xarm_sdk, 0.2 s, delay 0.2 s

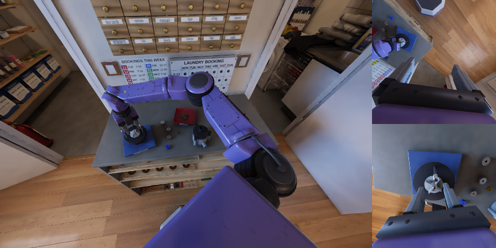R 591 -89 110, 0 0 -100, -6 -100 0, 46. L 540 171 484, 0 0 -100, 0 100 0, 94. Base. Head -40 50. Camera 109 -49 629, 49 -41 -77, -64 -77 0
right.set_servo_cartesian([591.4, -89.2, 110.5, -180.0, 0.1, -3.3])
right.set_gripper_position(420)
left.set_servo_cartesian([540.2, 170.9, 483.6, 180.0, 0.0, 180.0])
left.set_gripper_position(850)
base.move(0.0, 0.0, 0.0)
head.move(-39.9, 50.4)

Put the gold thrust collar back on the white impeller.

right.set_servo_cartesian([581.4, -108.1, 193.3, -180.0, 0.1, -3.2])
right.set_gripper_position(311)
left.set_servo_cartesian([539.9, 170.9, 483.7, 180.0, 0.0, 180.0])
head.move(-39.8, 50.4)
